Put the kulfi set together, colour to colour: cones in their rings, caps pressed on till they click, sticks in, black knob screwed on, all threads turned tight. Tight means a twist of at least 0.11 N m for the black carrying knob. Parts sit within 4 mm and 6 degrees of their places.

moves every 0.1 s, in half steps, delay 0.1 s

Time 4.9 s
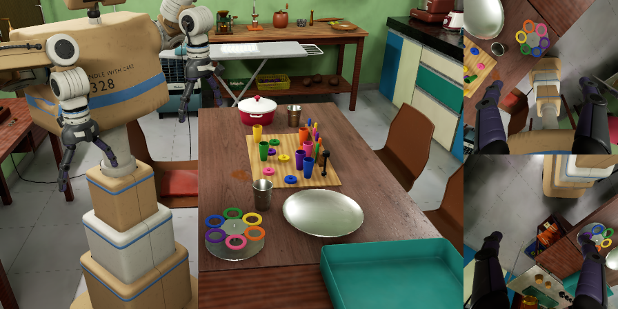C528 R410629470500600500567500574126t500426646i500574647e364551447 L481605511500600500434500425126t500575646i500426647e472528570

B529532469
B521524477
B515517484
B508510491
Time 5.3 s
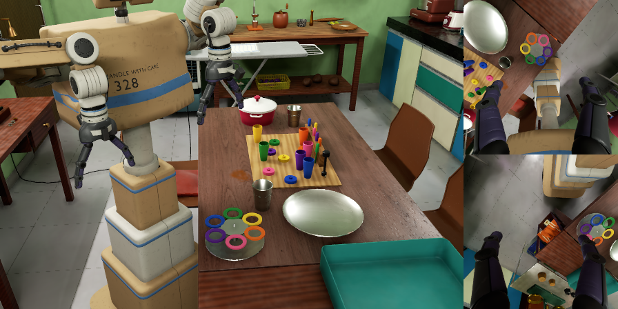C528 R420629471500600500573500568126t500426646i500574647e371550453 L493605506500600500427500432126t500575646i500426647e490528565

hold
hold
hold
hold
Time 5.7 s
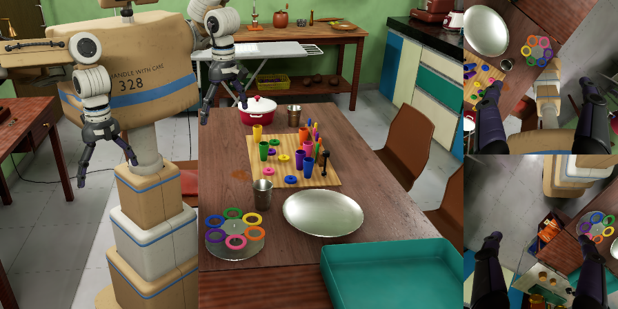C528 R420629471500600500574500567126t500426646i500574647e372550454 L495604505500600500426500433126t500575646i500426647e493528564

hold
hold
hold
hold
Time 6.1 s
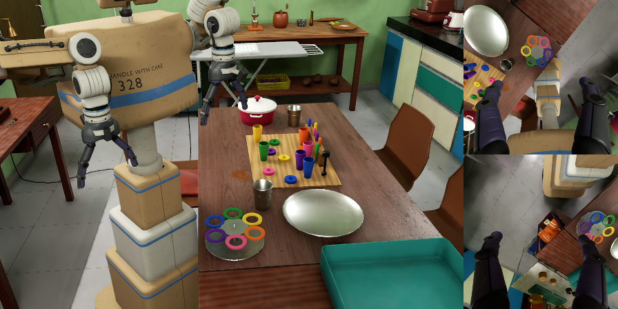C528 R421629471500600500574500567126t500426646i500574647e372550454 L495605505500600500426500433126t500575646i500426647e493528564

hold
hold
L499504506499498503500
L494514506500498507500
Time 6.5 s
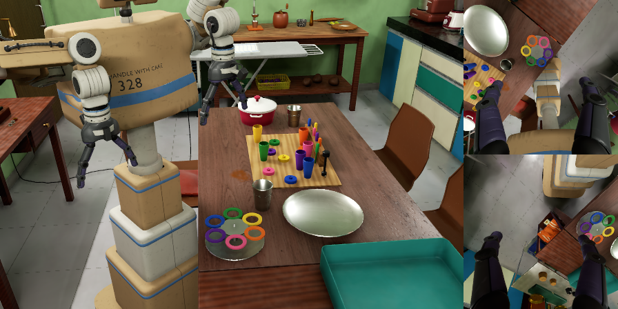C528 R420629471500600500574500567126t500426646i500574647e372550454 L495604505500600500426500433126t500575646i500426647e493528564

L488524508500496512500
L484532508503492515500
L479540511504490521500
L473546513503488527500
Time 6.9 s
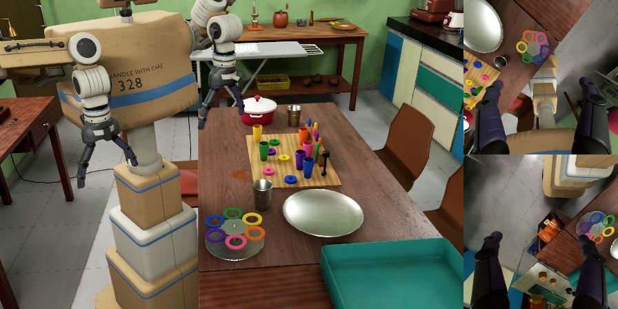C528 R421629471500600500574500567126t500426646i500574647e372550454 L493609505493600501428496430126t500575646i500426647e498531563

L467552515504484531500
L462554515505480533500
L456556517505476537500
L453552519506470542500
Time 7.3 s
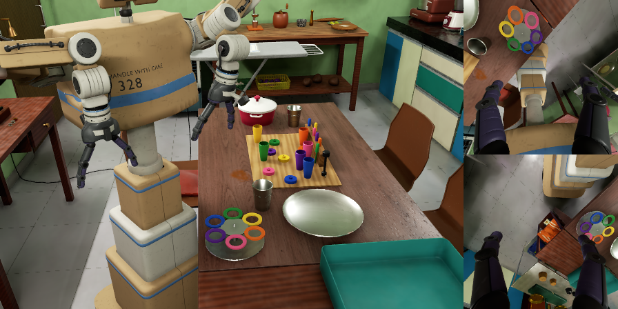C528 R421629471500600500574500567126t500426646i500574647e372550454 L485620507472596502439484423126t500575646i500426647e510540563

L451548520508466545500
L453542519510462548500
L456536517511456550500
L457528514515450552500
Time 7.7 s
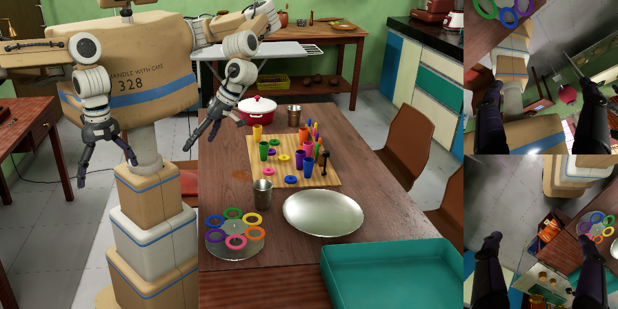C528 R421629471500600500574500567126t500426646i500574647e372550454 L475630510444583498465474410126t500575646i500426647e525557567

L458516508518446553500
L456500498522442555500
L452480481524440559500
L447456463527438564500e501618545
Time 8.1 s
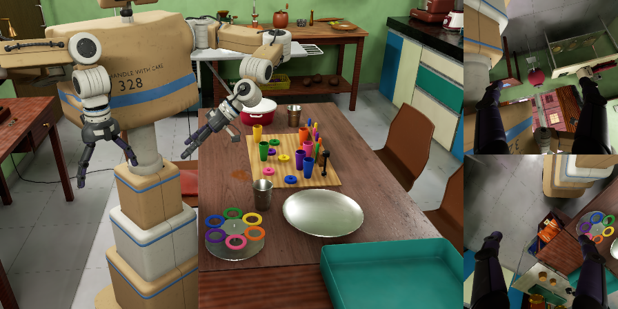C528 R421629471500600500574500567126t500426646i500574647e372551454 L465634510422559480511481402126t500575646i500426647e536580578

L450428445531436573500e482622535
L465404432536434584500e465622530
L496388428539434596500e452618529
L540384429544432608500e442616535
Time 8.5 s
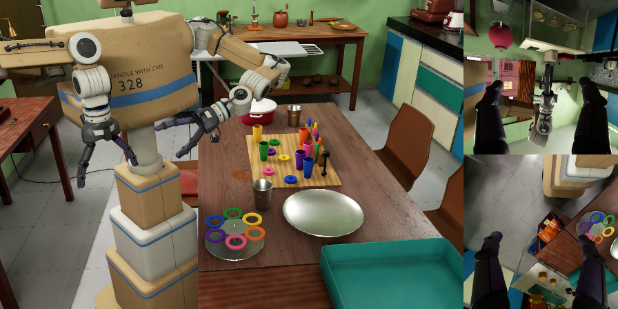C528 R421629471500600500574500567126t500426646i500574647e372551454 L456620499416525452553520417126t500575646i500426647e534604586

L589398439545434616500e435612543
L636424457544434622500e426604551
L680460476542434630500e418596561
L709500505537436634500e412584567
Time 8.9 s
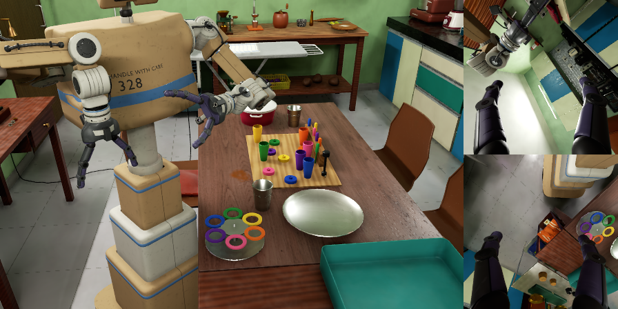C528 R420629471500600500574500567126t500426646i500574647e372551454 L473599485445487418540582460126t500575646i500426647e521626595

L729544540530434638500e407574573
L731582576522432633500e403562575
L727616615516428631500e402550576
L710640654510424625500e402536576
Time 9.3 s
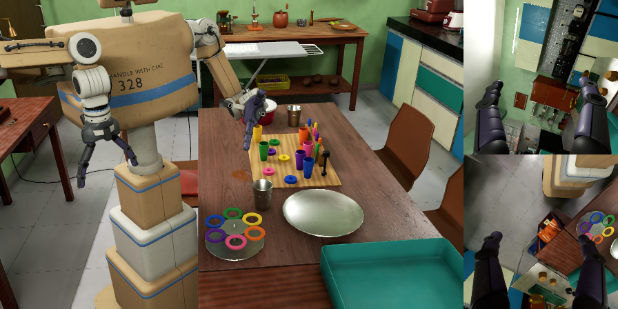C528 R421629471500600500574500567126t500426646i500574647e372551454 L520606491505484401463591483126t500575646i500426647e504641610

L693658697505416618500e404524579
L662658731501410604500
L632646758498406589500
L601624773497404576500e431492566
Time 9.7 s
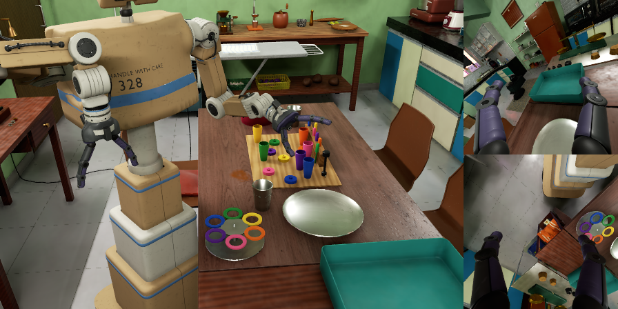C528 R421629471500600500574500567126t500426646i500574647e372551454 L561638530559516421423541451126t500575646i500426647e486646628

L573598777497404562500e444486560
L544570770496408548500e453484552
L521544756495412537500e460482548
L502520727496420527500e470482539
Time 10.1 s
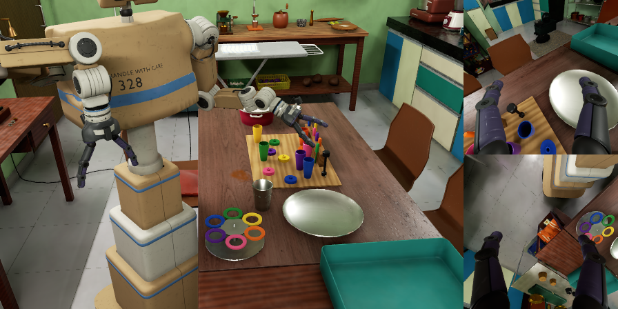C528 R421629471500600500574500567126t500426646i500574647e372551454 L578660587582548468459508409126t500575646i500426647e474643643

L492504701496428519500e476482532
L483494671496438512500e481484526
L479486640495448508500e486486523
L481484606496460505500e492490517
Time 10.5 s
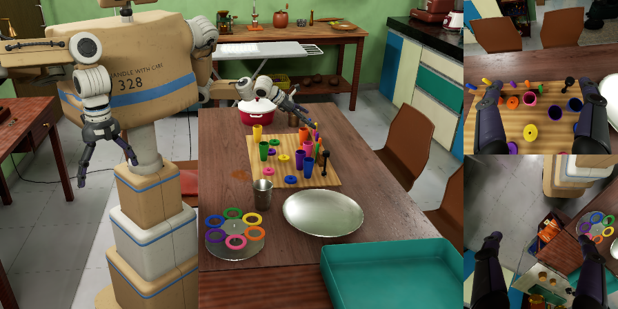C528 R421629471500600500574500567126t500426646i500574647e372551454 L577663630580559507507502400126t500575646i500426647e468638652

L485486576498470504500e496492512
L489492545499482503500e500494507
L495494522500490500500e502498506
L497496507e502500503
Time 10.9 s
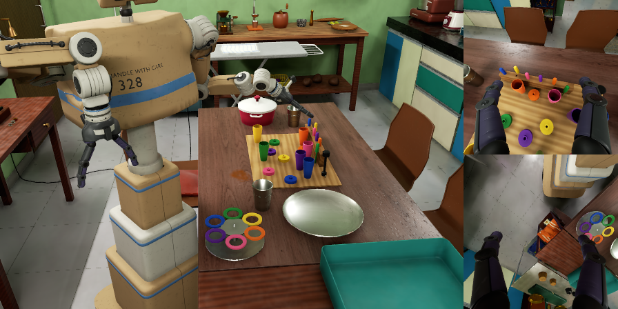C528 R421629471500600500574500567126t500426646i500574647e372551454 L573661647575562523529500404126t500575646i500426647e466636655

hold
hold
hold
hold
hold
